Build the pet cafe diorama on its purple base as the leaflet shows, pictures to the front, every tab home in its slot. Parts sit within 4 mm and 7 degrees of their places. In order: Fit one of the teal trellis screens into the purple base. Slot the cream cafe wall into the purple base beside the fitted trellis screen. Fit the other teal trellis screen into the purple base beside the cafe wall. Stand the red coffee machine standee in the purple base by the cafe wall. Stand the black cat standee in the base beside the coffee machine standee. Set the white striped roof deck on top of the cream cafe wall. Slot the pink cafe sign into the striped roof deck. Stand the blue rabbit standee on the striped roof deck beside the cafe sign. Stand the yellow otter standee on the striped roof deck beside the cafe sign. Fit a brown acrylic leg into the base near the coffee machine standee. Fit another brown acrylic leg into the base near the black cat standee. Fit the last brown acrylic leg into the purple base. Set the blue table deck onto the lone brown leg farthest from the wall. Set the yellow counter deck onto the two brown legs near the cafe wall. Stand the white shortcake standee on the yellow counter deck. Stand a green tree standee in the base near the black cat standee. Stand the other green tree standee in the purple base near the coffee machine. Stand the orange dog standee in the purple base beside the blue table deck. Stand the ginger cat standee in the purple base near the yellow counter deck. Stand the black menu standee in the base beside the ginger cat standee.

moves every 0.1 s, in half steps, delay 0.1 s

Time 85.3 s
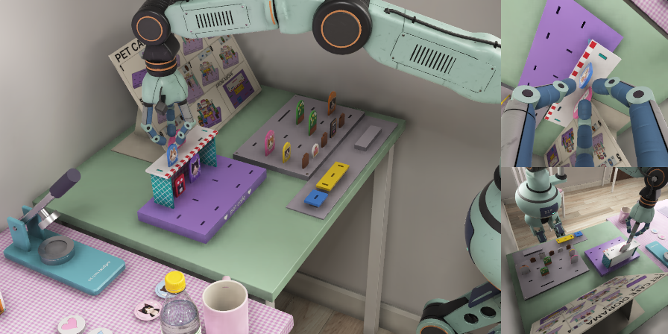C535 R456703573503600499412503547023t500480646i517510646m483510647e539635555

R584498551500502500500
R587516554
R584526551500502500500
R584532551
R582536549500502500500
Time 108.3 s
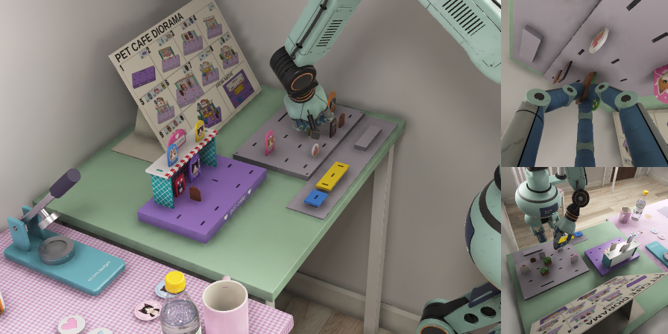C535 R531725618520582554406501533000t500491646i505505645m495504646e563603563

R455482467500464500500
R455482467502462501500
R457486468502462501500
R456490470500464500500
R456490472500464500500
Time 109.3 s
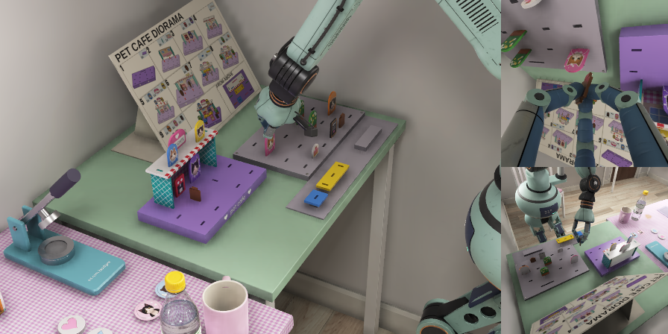C535 R505718601481581555406501466000t500491646i505505645m495504646e567597554

R454498471500462500500
R454500471500464500500
R452504469500464500500
R450506468499462502500
R448510470499462502500
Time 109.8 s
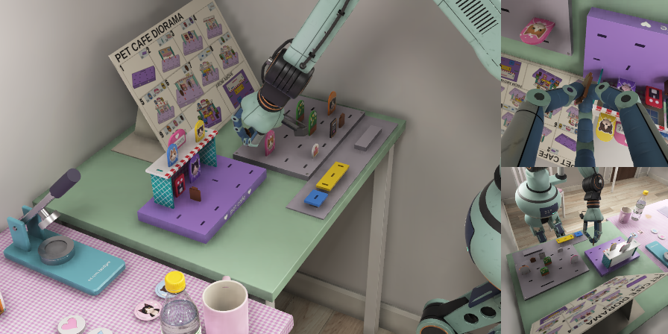C535 R492718592464582545423502436000t500491646i505505645m495504646e565597553

R449520472500464500500
R446530476500464500500
R456542486500474500500
R468548496500484500500
R477544502
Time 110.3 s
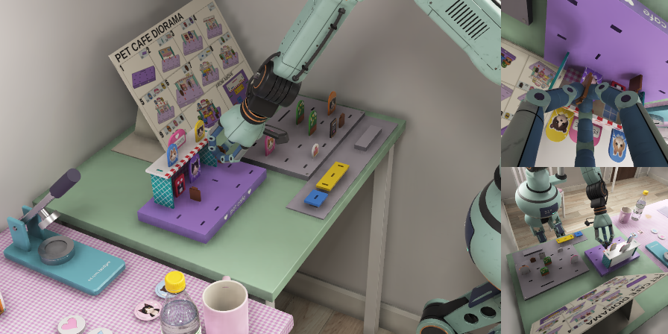C535 R479725585452582531447502415000t500491646i505505645m495504646e559604554

R486532505499498502500
R493516504
hold
R500500500
hold
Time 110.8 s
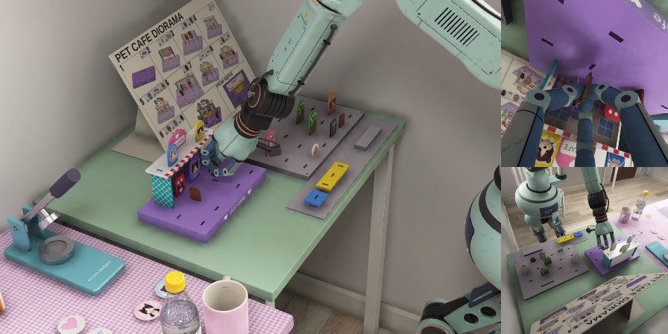C535 R475733586450582530450501413000t500491646i505505645m495504646e554609556

hold
R501506498501500498500
R501512496503502497500
R501512498
R500510500
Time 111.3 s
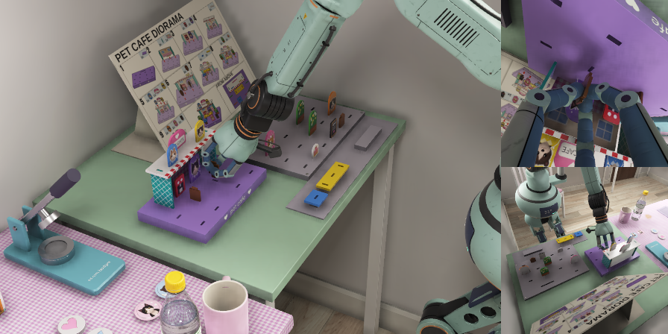C535 R475734586451582531449502414000t500491646i505505645m495504646e553610555

R500510500
R500510500
R500512500
R500514500
R500510500
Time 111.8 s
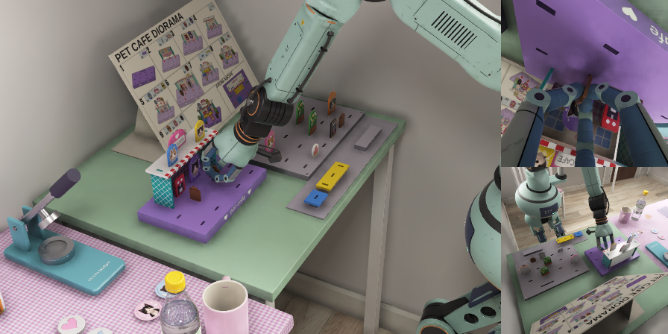C535 R475737586452582531449503414000t500491646i505505645m495504646e552612556

hold
Rm525484478
Rt500523486
Rt500518490i480487485m520487485
R500502500t500506497i493495496m507495496
Rt500499500i501500500m499500500
R500502500t500497500i503501500m498501500
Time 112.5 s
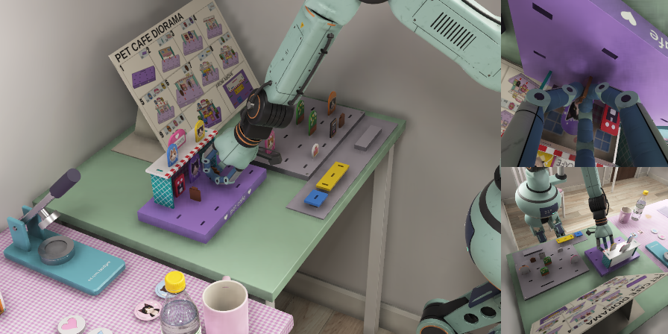C535 R475738586452582531449503414001t500490647i506505646m494505646e551613556

Rt500496499i504502499m496502499
Rt500490499i509504500m491505500
R500498500t500490500i509504501m491504500
R505490495t500495500
R512480493
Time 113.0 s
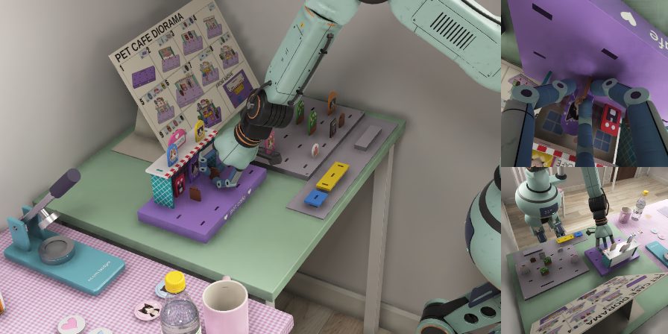C535 R476738585452582531449503414021t500479646i515509646m486509646e551613556

R522468493498502499500t500502500m498501500
R534458497496506499500i501500500
R548456513492516498500
R560460532488528497500
R561468543486534496500
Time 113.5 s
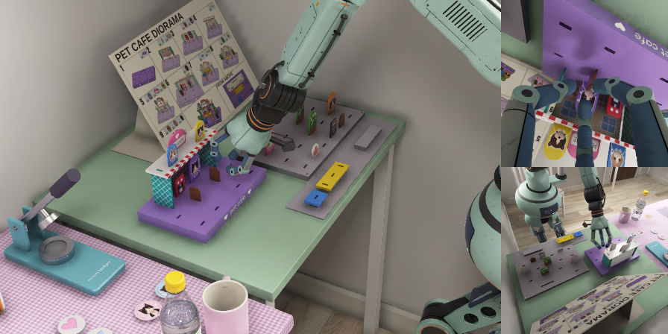C535 R485728586455583532442500418023t500480646i517510646m483510646e559604555

R560476549485534496500
R558484548485534496500
R554488547485534496500
R554492547485534496500
R552492547486534496500
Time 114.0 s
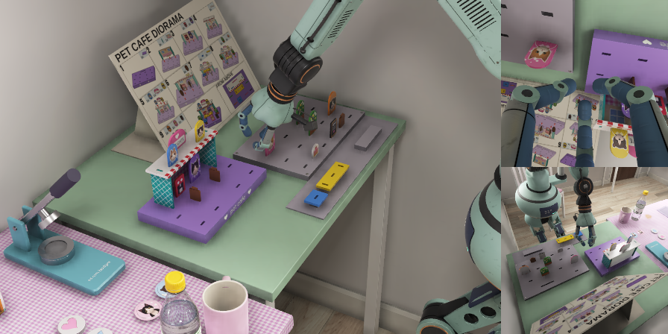C535 R501722599468589532419492441024t500480646i517510646m483510646e568597558

R550494546487534495500
R548496544485534494500
R548496546485536496500
R548496546485534496500
R548498546485534496500
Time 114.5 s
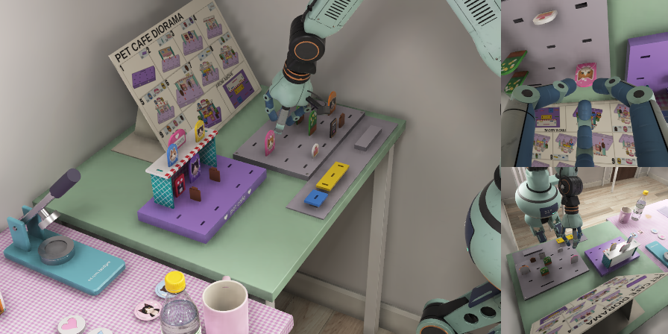C535 R514721611481594528405489471024t500480646i517510646m483510646e573595564

R547500548486534496500
R549500548486534496500
R549502548486534496500
R549504548486534496500
R551504551485534496500
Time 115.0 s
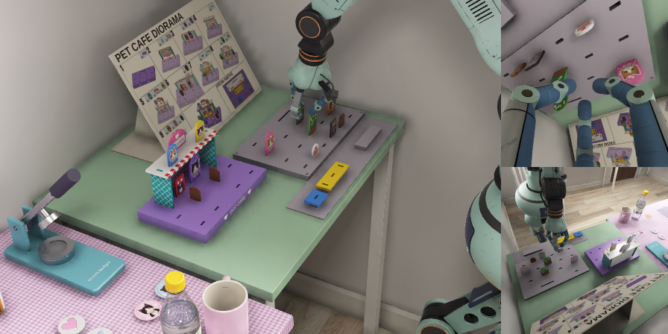C535 R528721624491598519401490504024t500480646i517510646m483510646e576595570

R553506551485534496500
R555510552486534496500
R555516552486534496500
R556522554486534496500
R553538551486532496500
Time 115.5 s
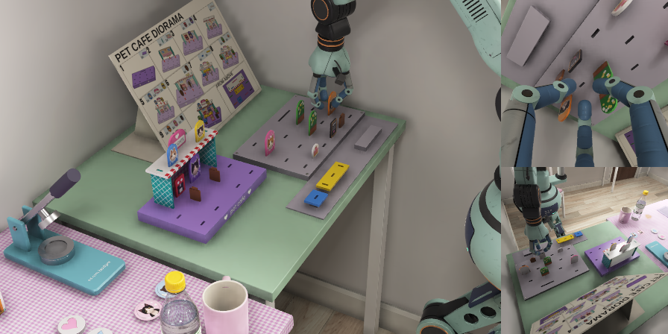C535 R543724637499600506407496536024t500480646i517510646m483510646e579599581

R545550543488528497500
R528552526492516498500
R512548509
R502540501
R498528499
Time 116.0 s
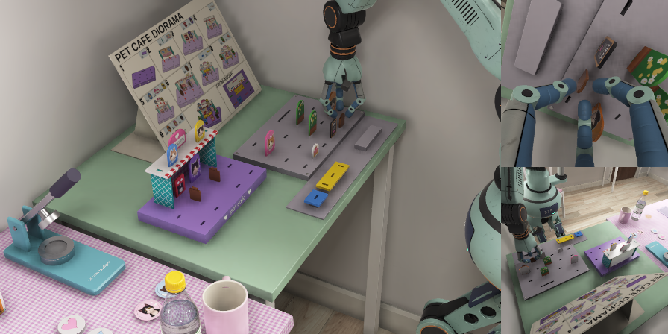C535 R551737644501600499414501551024t500480646i517510646m483510646e579609593

R500516500
R500506500
hold
hold
R501500496t500504500i496498500m503498500
R502502494
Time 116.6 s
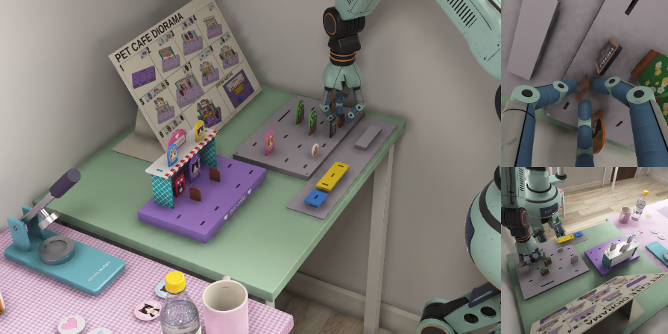C535 R551740645501600499414501551024t500480646i517510646m483510646e578611594

Rt500504500i496498500m503498500
Rt500504500i496497500m504498500
Rt500504500i496497500m504498500
Rt500504500i496497500m504498500
Rt500504500i495498500m504497500
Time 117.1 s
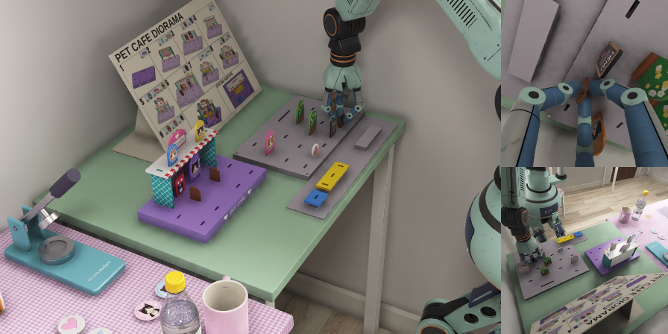C535 R551740644501600499414501551012t500486646i512507647m488508646e578611594

Rt500502500i495497500m504497500
Rt500499500i500500499m504497500
Rm505497500
Rm505496499
Rt500506497i494496497m506496496
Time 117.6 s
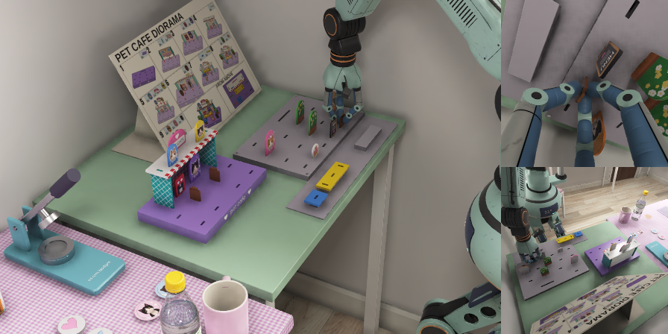C535 R551740644501600499414501551006t500487647i509506646m492505647e578611594

Rt500515493i483490490m515491489
Rt500522487i474485481m523486480
R500498500t500523486i474484479m525485478
R500490500
R501480498m525485478
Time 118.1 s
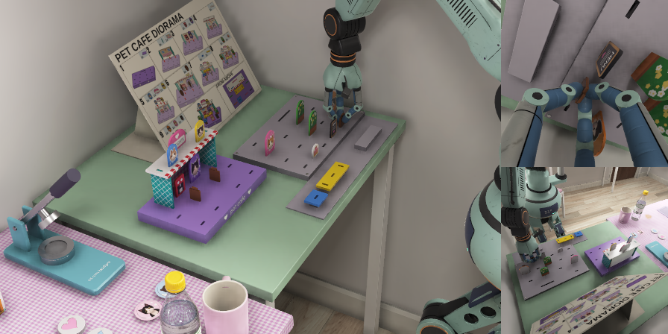C535 R551740644501600499414501551000t500490646i505504645m495504646e578611594

R502466492
R501454482
R493452455
R484454428
R473462412
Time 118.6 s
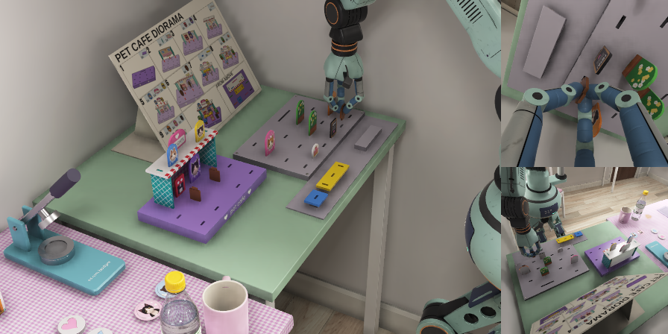C535 R551730639501600499414501551000t500490646i505504645m495504646e580604588

R462470409
R454478409
R449484410
R444488413
R439492416
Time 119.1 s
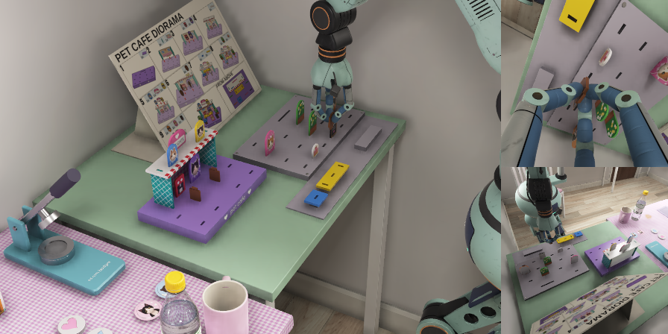C535 R540723615501600500414501551000t500490646i505504645m495504646e579595572

R436494419
R434494421
R430496422
R427498423
R424500426498498501500
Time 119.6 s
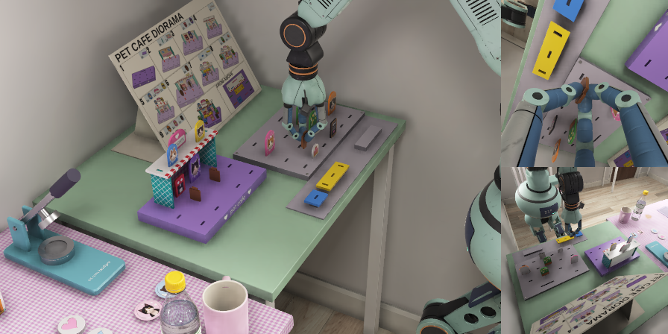C535 R523721593501600500414501551000t500490646i505504645m495504646e573594563

R423500430
R421504432
R420504436
R416508441
R413510446
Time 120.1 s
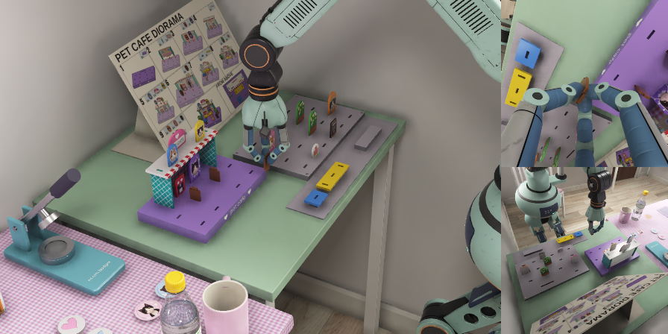C535 R501721573501600500413501550000t500490646i505504645m495504646e563600556

R411514452
R415518461
R432528476
R454536488
R476538496
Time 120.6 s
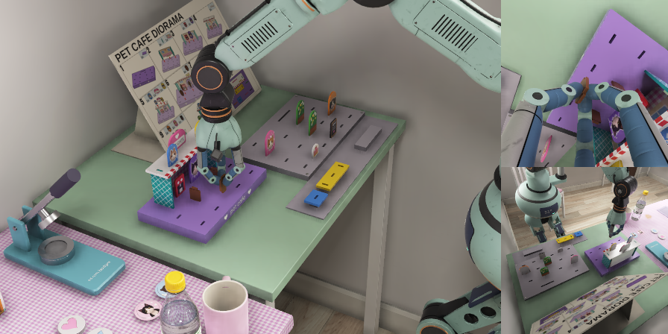C535 R479726562502600500413502550000t500490646i505504645m495504646e549614551

R492532500
R500518500
hold
hold
hold
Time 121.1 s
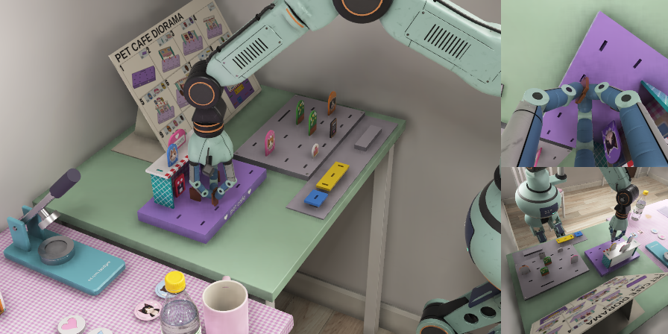C535 R476733561501600499413501550000t500490646i505504645m495504646e546619551

R499506502499498498500
R499510502499498496500
R500512500
R500510500
R500508500
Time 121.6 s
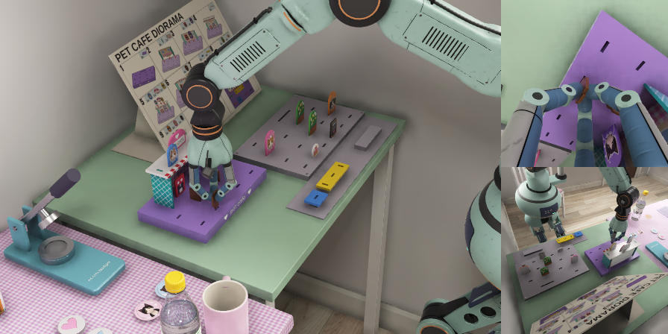C535 R476734561503600499413503549000t500490646i505504645m495504646e545621551

R500508500
R500512500
R500516500
hold
hold
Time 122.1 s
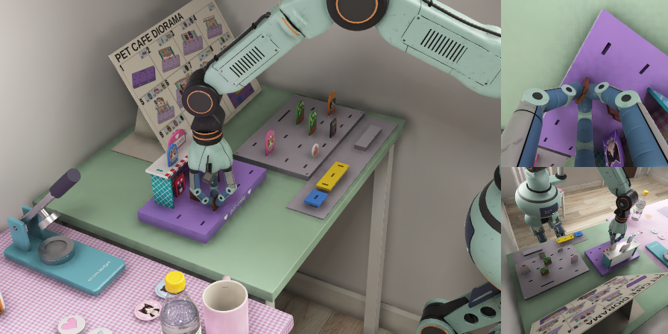C535 R476737562503600499413503549000t500490646i505504645m495504646e544623552

Rt500521487
hold
Rt500516491i481488486m520488485
Rt500506497i493496496m507496496
R500500500t500499500i501500500m499500500
Rt500497500i503501500m497501500
R500500500t500495500i504502500m496502500
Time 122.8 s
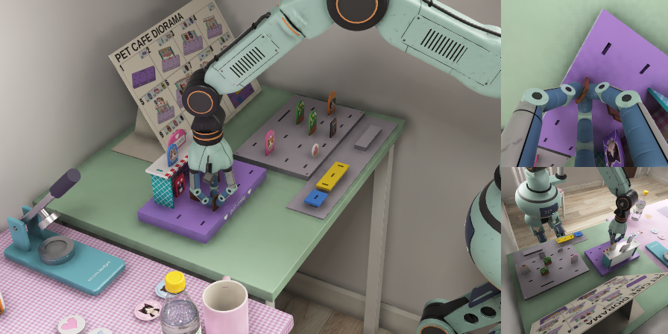C535 R476737562503600499413503549003t500488646i506505645m494505646e544623552

R500490500t500483500i515508501m484509500
R502476501t500475500i525514501m471516500
R510462501500502500500t500477500i524513501m475514500
R520456503500508500500
R532464502500520500500t500495500i508504500m494503500
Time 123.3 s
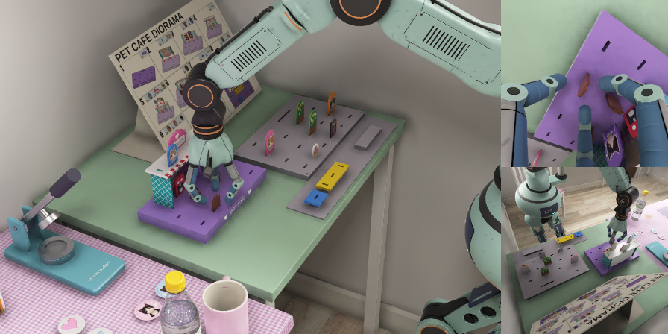C535 R477733562503600499413503550052t500464646i527516646m471517647e546620551

R543476503500532500500
R547484504501536498500
R545488503501536498500
R543492503500536500500
R542496505500538500500
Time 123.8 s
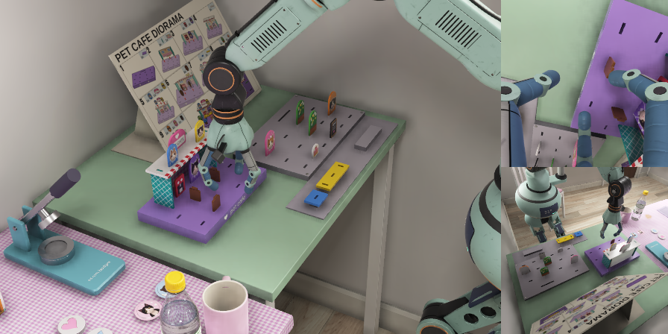C535 R489726563502600499432502574065t500459646i535520646m465520646e555607552

R542496505500538500500
R542496505500538500500
R540498504500536500500
R541500502500536500500
R539500502500536500500
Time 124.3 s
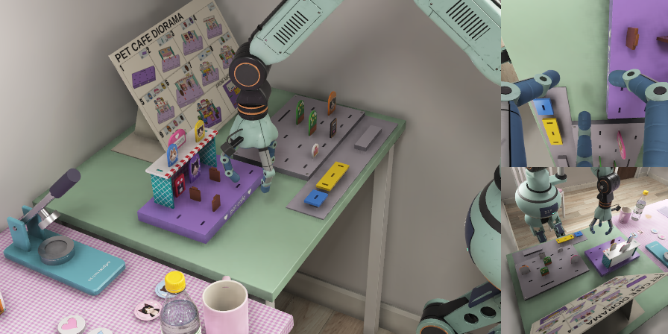C535 R499725564501600498459502591065t500459646i535520646m465520646e560602552

R538502504500538500500
R538502504500538500500
R540502504500538500500
R540504504500536500500
R541508502501536498500
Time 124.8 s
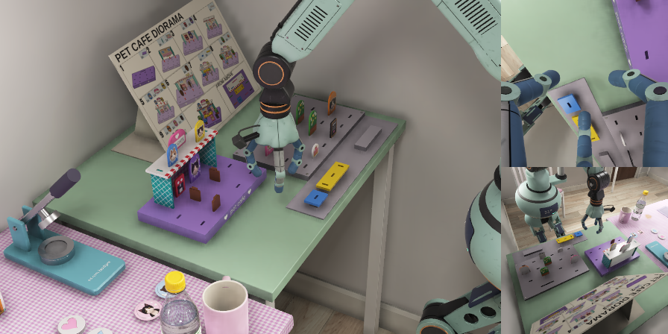C535 R510725565500600499494501600065t500459646i535520646m465520646e566597553

R541510502501536498500
R540512504500538500500
R540516504500538500500
R541522502500536500500
R534530503500536500500
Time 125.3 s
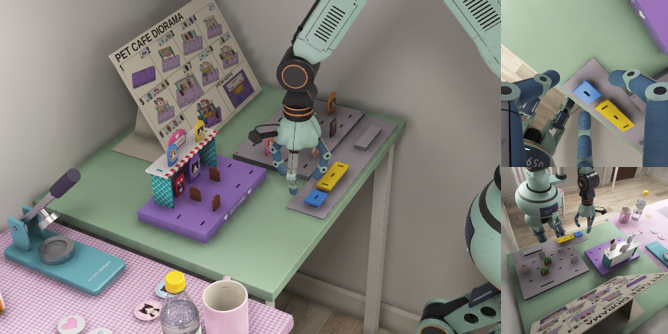C535 R521728566500600499528501596065t500459646i535520646m465520646e569594553

R530538504500534500500
R520548501500524500500
R510550501500512500500
R502544501
R500532500
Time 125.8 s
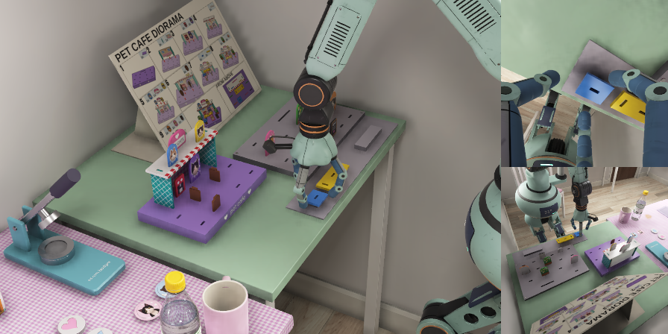C535 R528739566500600499551501586065t500459646i535520646m465520646e565598556

R500516500
hold
hold
Ri496498500m504497500
Ri497498501m503498501
hold
